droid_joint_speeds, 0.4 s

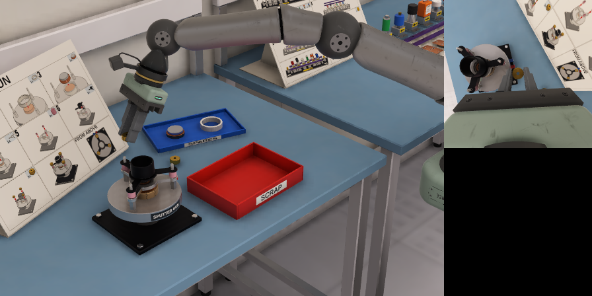R joints 44 58 2 38 16 62 -40, 655 -499 1018, 47 -7 -88, -15 -99 0, 24. Torso joints 494. Base. Camera 1445 669 1810, -58 -63 -51, -73 68 -2

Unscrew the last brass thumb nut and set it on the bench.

[0.23, 0.22, 0.17, 0.12, 0.06, -0.17, -0.58, 1.00, 0.000, 0.000, 0.000, 0.000]
